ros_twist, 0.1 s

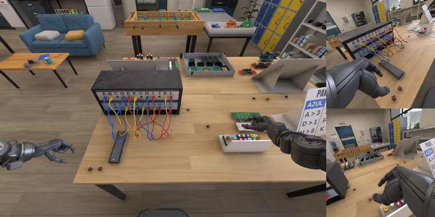R 441 -346 253, 49 59 -64, 76 -65 0, 12, tips 13 22 105, 13 56 105, 5 36 62, -8 34 55, -18 33 50. L 336 380 174, -16 -39 -91, -93 38 0, 18, tips 13 -18 105, 13 -60 105, 5 -37 63, -8 -34 55, -18 -33 50. Base. Head 0 48. Camera 130 -3 691, 67 0 -75, 0 -100 0

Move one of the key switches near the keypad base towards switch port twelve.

right_twist: {linear: {x: 0.001, y: 0.006, z: 0.002}, angular: {x: 0.00, y: 0.00, z: 0.00}}
right_gripper: {position: 0.011}
right_thumb: {thumb_x: 0.000, thumb_y: 0.000, thumb_z: 0.000}
right_index: {index_x: 0.000, index_y: 0.000, index_z: 0.000}
right_middle: {middle_x: 0.000, middle_y: 0.000, middle_z: 0.000}
right_ring: {ring_x: 0.000, ring_y: 0.000, ring_z: 0.000}
right_little: {little_x: 0.000, little_y: 0.000, little_z: 0.000}
left_twist: {linear: {x: 0.000, y: 0.006, z: -0.002}, angular: {x: 0.00, y: 0.00, z: 0.00}}
left_gripper: {position: 0.018}
left_thumb: {thumb_x: 0.000, thumb_y: 0.000, thumb_z: 0.000}
left_index: {index_x: 0.000, index_y: 0.000, index_z: 0.000}
left_middle: {middle_x: 0.000, middle_y: 0.000, middle_z: 0.000}
left_ring: {ring_x: 0.000, ring_y: 0.000, ring_z: 0.000}
left_little: {little_x: 0.000, little_y: 0.000, little_z: 0.000}
cmd_vel: {linear: {x: 0.000, y: 0.004}, angular: {z: 0.00}}
head: {pan: 0.00, tilt: 0.00}
